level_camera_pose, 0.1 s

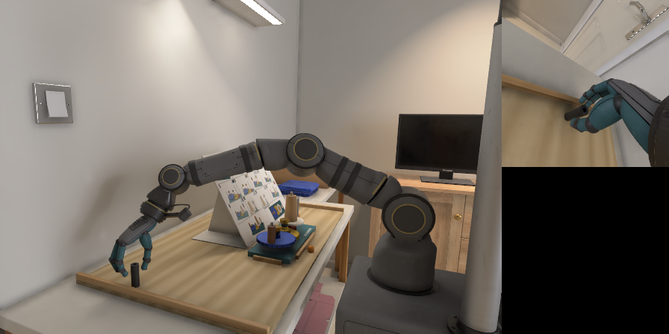R -258 338 692, 0 100 0, -81 0 -59, 31, tips 13 18 105, 20 61 105, 5 62 105. Base. Camera 391, 0 15 99, 100 -1 0
R435584423500600500419500441031t500500500i500500500m500500500 B500500500

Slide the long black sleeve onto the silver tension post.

R435585423500600500419500441030t500502500i500499500
